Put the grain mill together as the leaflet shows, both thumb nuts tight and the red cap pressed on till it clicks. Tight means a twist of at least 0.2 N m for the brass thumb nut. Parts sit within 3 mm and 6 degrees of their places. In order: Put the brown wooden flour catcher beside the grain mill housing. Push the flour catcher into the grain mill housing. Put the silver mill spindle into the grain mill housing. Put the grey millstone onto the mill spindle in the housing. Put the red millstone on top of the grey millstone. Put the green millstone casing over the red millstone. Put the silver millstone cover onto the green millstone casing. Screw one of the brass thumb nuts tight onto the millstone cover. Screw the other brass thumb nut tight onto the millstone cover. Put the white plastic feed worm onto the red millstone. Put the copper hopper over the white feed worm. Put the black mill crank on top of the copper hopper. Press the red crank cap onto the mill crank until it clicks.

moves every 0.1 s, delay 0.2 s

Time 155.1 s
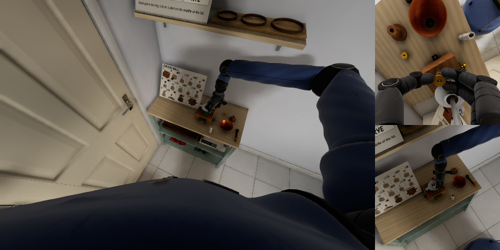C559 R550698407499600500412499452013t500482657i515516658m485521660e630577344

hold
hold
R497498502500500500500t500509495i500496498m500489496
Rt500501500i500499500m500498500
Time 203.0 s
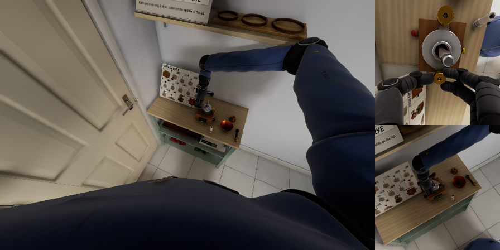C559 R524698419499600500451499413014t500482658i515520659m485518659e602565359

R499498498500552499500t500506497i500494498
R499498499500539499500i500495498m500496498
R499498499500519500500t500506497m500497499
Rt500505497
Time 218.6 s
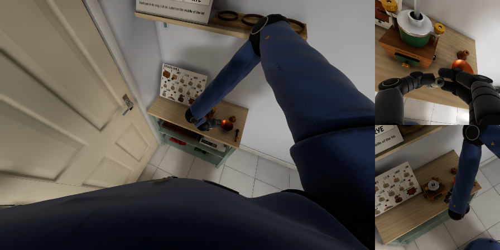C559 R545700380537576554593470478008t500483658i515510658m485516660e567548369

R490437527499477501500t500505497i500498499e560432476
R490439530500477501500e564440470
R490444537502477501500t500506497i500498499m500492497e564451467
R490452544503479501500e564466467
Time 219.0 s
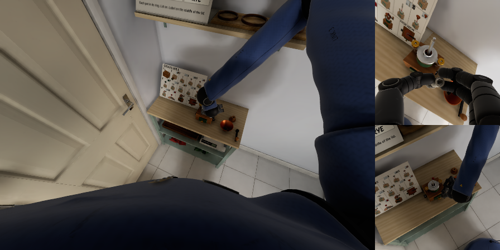C559 R541675391519578560595471508007t500483658i515510658m485516660e586518363

R490467550503483501500e566500473
R491482552502488501500e566531480
R495495542501493501500e551543488
R497501529e533537493
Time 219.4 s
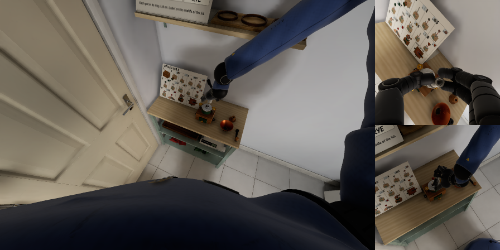C559 R537656409501576565589470534007t500483658i515509658m485516660e608505352

R497502514e519525496
R497500503501499501500e511512497
R498498499t500504499i500501501m500494498
hold
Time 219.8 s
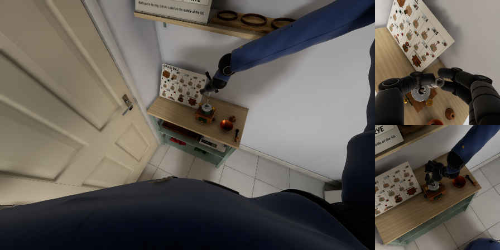C559 R535656422497576565587471539007t500483658i515509658m485516660e621518348

R500500498501500500500
R499501489501499498500i500500499e510513497
R498503481501497496500t500503498e512519497
R498507483501498496500e507520500
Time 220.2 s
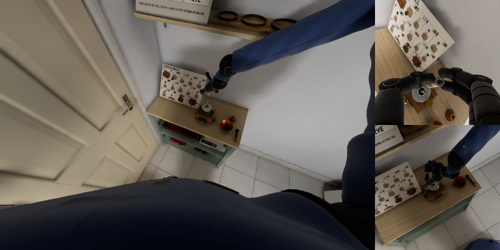C559 R535656422496575566587471539008t500483659i515510659m485516660e622518349

R498510489501499498500
R497510495
R498509498t500504498
R498507499i500499500
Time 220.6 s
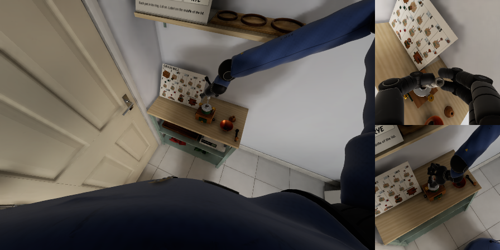C559 R535659416497575567585467541008t500483659i515510658m485516660e625525348

R499505499
R499502499m500493497
R499500499
hold
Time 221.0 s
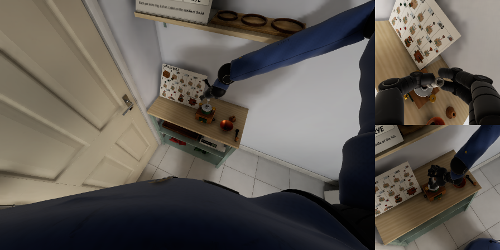C559 R535662416497574567585466541008t500483659i515510658m485516660e625528349

hold
R499504499
R499508498
R499506498
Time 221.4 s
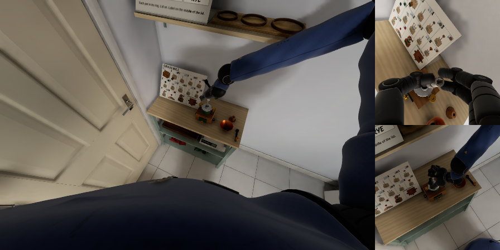C559 R535663416497574567585466541008t500483659i515510658m485516660e625528349

hold
hold
hold
hold
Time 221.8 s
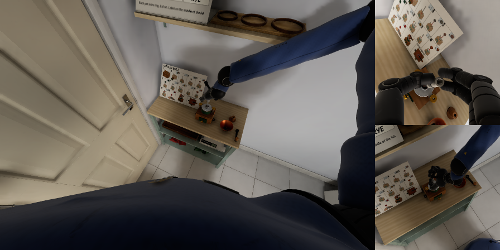C559 R535665416497575567585466541008t500483659i515510658m485516660e625530349

R498511499
R499524499
R499530499
R499526499
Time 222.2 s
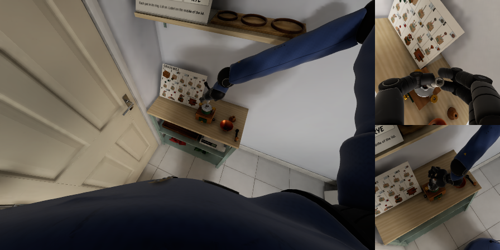C559 R535669416497575567585467541008t500483659i515510658m485516660e625531350

R499515498
R499504498t500503499m500494498
hold
hold
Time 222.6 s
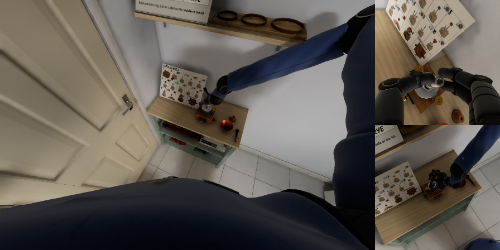C559 R535678415497575567585466541008t500483659i515510658m485516660e623539351

R498499499i500500499
R498501498e497499502
R498505498e498504502
R499508498e499506501
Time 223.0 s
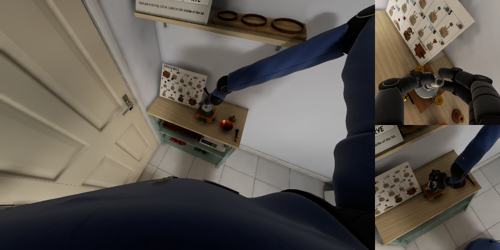C559 R535678415497575567585466541008t500483659i515510658m485516661e624539351

R500510498e500509501
R499511499e500510500
R499512499
R498510499
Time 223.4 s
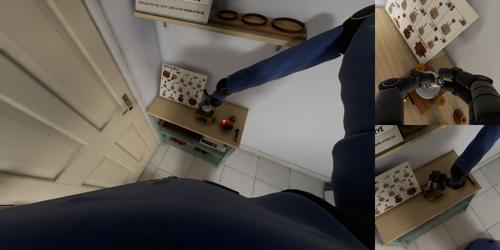C559 R535681415497574567585466541008t500483659i515510658m485516661e622540352

R499506498
R499501499
hold
hold
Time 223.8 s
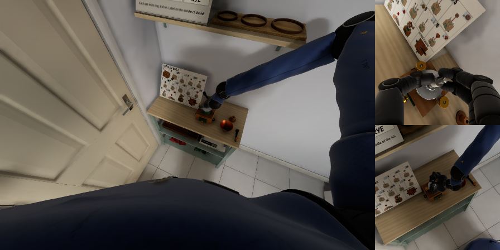C559 R535686415497575567585466541008t500483659i515510658m485516661e622544352

Ri500500501
Rt500498504i500509509m500501503
Rt500473519i500531521m500527518
Rt500446521i500555521m500550520
Rt500437512i500560512m500562512
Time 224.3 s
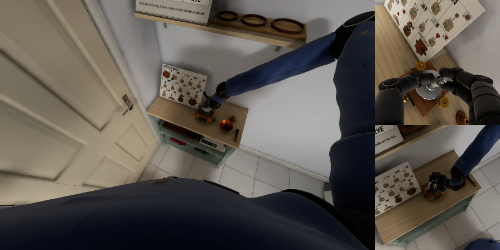C559 R535686415497574567585466541013t500481662i515515664m485518663e622545352

Rt500454500i500545501m500544502
Rt500476496
Rt500489497i500514496m500513497
hold
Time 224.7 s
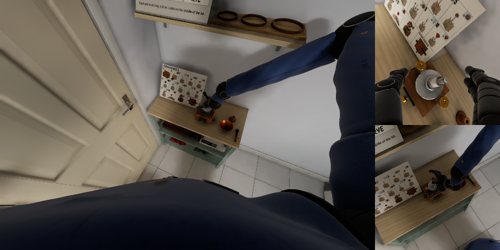C559 R535686415497574567585466541143t500415679i515580681m485581681e622545352

R498498499t500503499i500500498m500500498
R498494499t500512499i500489499m500490499
R499490499i500488500m500489500
R499486499t500511500i500488500m500489500
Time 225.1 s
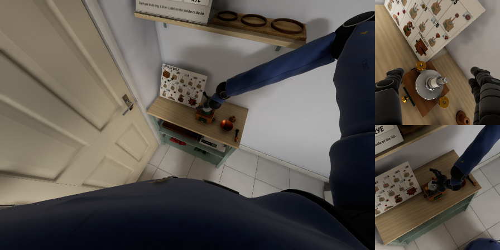C559 R535686415497574567585466541152t500411677i515586678m485586679e622545352

R499484499t500508500i500488500m500489500
R500486497500500499500t500507500i500488500m500489500
R500491495499500498500t500506500i500488500m500489500
R501496494499500497500t500506500i500488500m500489500
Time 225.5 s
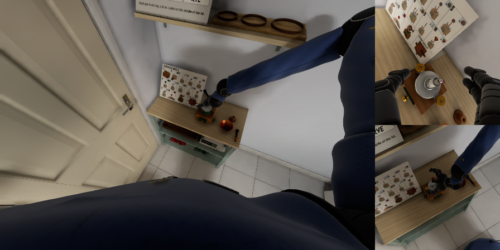C559 R535681415497574567585466541123t500425677i515570678m485571678e623541351

R502498494499500497500t500507500i500488500m500489500
R503500492499500497500t500508500i500488500m500489500e502504499
R504501491499500497500t500509500i500488500m500489500e507509495
R505502489499499496500t500509500i500488500m500488500e509513497
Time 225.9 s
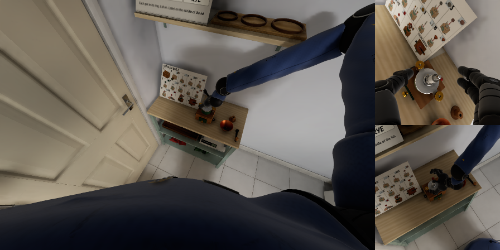C559 R536680413499575566583464542101t500433677i515555678m485558678e622539352

R505502489499499496500t500510500i500488500m500488500e508512497
R504504487498499496500t500510500i500488500m500488500e503509499
R505505487498500495500t500509500i500488500m500488500e497505502
R506505486498500494500t500511500i500488500m500488500
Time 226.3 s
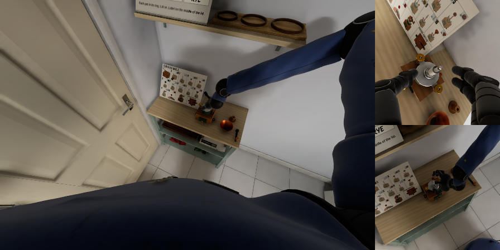C559 R539681408502577564581461544075t500444677i515541678m485544678e625543350

R506504485498499494500t500512500i500488500m500487500
R507509483498499494500t500512500i500489500m500487500
R508506484498499494500t500512500i500495500m500489500e503514498
R508507484497499494500t500513500i500496500m500494500e509522495
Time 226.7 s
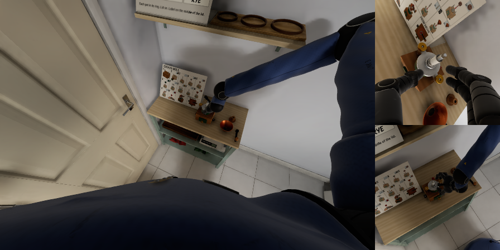C559 R542685403507578562577456546047t500458677i515526678m485529678e623545352

R508507484497500494500t500513500m500497500e505520498
R507506485498500495500t500501499m500498499e497508502
R506508485498499494500t500504498i500495498m500495498e493506504
R506507485498499494500t500502500i500499500m500499500e490503504
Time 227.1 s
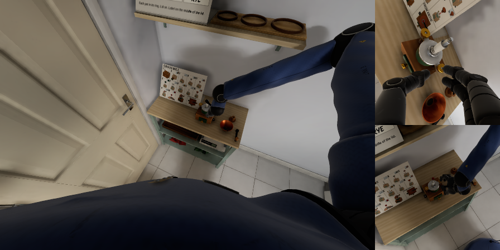C559 R546687396513580559573452549026t500473677i515521678m485521678e624550351

R506507484498499494500t500508499i500496499m500496499e487498508
R507507484497499494500t500511497i500494498m500494498e487497508
R507507485497499494500t500501501i500502501m500502501e489501506
R507508485497500495500t500499501m500504501e491503505
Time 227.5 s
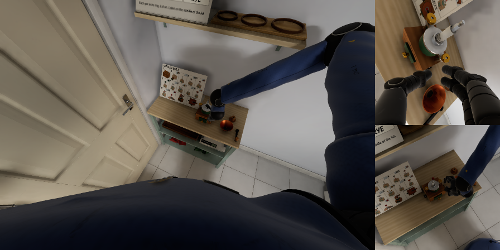C559 R550691390517580557568448552018t500477676i515518677m485518677e620551353

R507508485497500495500t500497502e491506503
R507508485498499494500i500502500
R507508484498499494500
R507507485497499494500
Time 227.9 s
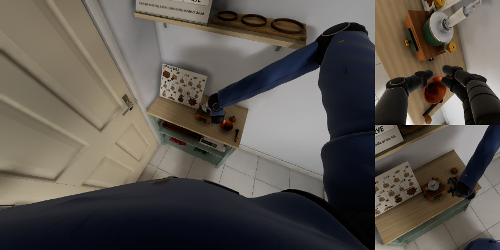C559 R553695384523581554564446555019t500478676i515520678m485520678e615551356

R507508485497499494500
R506509485497499495500
R506509485497500495500
R506508486498500495500
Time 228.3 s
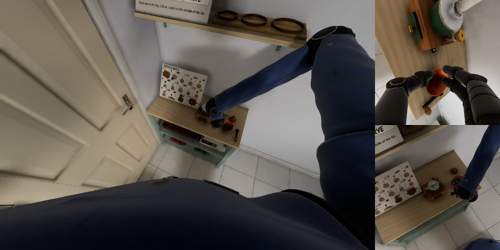C559 R557698378528581552558443558020t500478676i515521678m485520678e611555357

R505508487498499495500
R505508488498499496500
R505508489498500496500
R504507490498500496500
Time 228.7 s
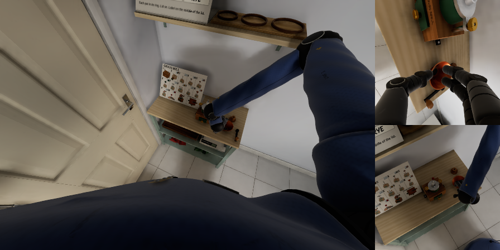C559 R560702373532581549554441561020t500478676i515521678m485520678e607558359

R503507491498499497500
R502506492499499498500
R502506493499500498500
R501505495
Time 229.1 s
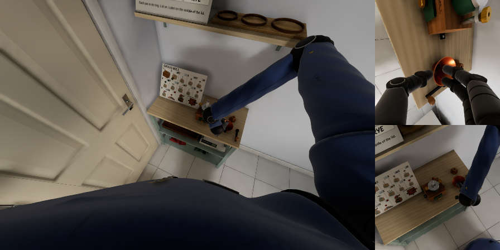C559 R562706369535581548551441563020t500478676i515521678m485520678e604562360

R500504497
R499502498500500499500
R499501498
hold
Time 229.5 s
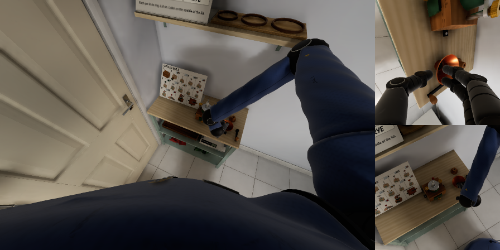C559 R563708367536580547550441563020t500478676i515521678m485520678e603564360

hold
hold
R505503499
R511508500
R513513504
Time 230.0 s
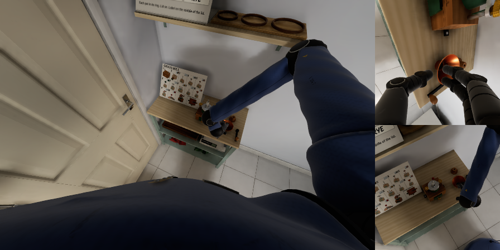C559 R563709367537580547549440563020t500478676i515521678m485520678e602565360

R510516509t500504500i500496500m500496500e525512488
R508517509t500505500i500495500e525514488
R506514508m500496500e526517486
R502507504t500505500i500495500m500495500e524515487
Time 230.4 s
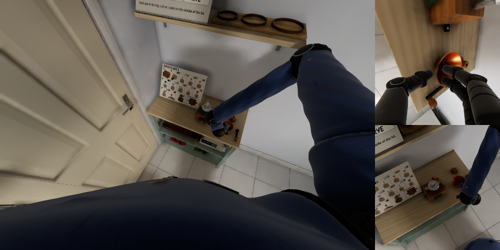C559 R568715370537580547549440563019t500479676i515520678m485520678e608569357

R501501500t500505500i500495500e519510489
R499498499t500505500i500495500m500495500e512504494
Rt500505500i500495500m500495500
Rt500501500i500499500m500499500
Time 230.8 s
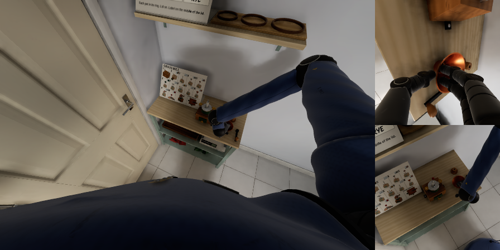C559 R570719372537580547549440563006t500485676i515514678m485514678e615575353

R498498499500500500500t500509496i500493497m500494497
R499499499t500517491i500486494m500487494
Rt500523487i500482491m500482491
Rt500522488m500483492
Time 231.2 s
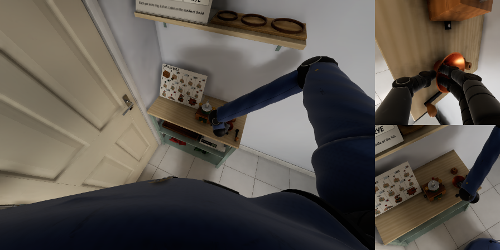C559 R570719372537580547549440563003t500487677i515512678m485513678e616575352

Ri500482492m500482492
R498496499
R498487499
R497476500
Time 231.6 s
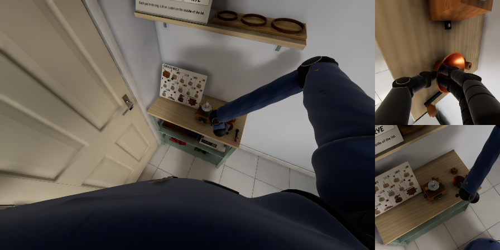C559 R570719372537580547549440563000t500489676i515511678m485512677e616575352

R492461504501499500500
R486448510502498499500
R477441516502498498500
R469440522503497497500e472459517
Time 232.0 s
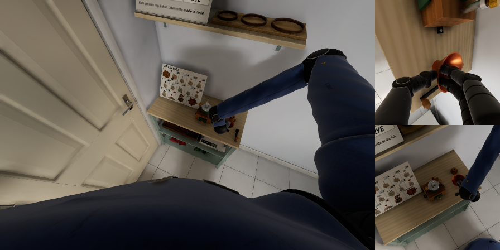C559 R568707373536580548549440563000t500489675i515511678m485512678e617569353

R465441525504497496500e458451522
R463442528505496496500e450443520
R461443528505496496500e448440516
R461445528505496496500e448443511
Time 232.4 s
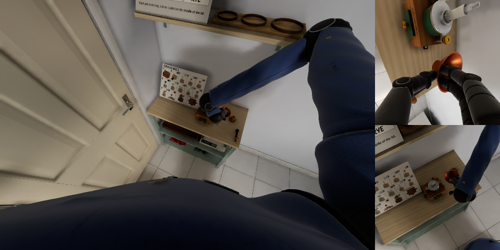C559 R556683383536577553544436563000t500489675i515511678m485512678e606551360

R460449529505496496500e453450506
R461455529505496497500e456457502
R467471524505497497500e457469502
R474488519504498498500e456478502
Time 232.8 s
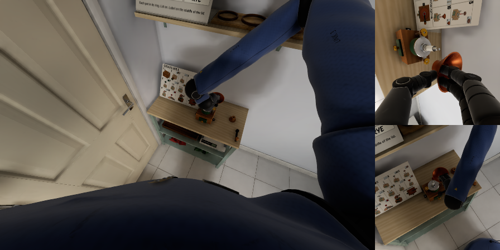C559 R540661395536571561537430561000t500489675i515511678m485512678e584526365

R484507510502499498500e462491503
R493516503501499499500e470497502
R498512500e484500501
R499503499e497500500
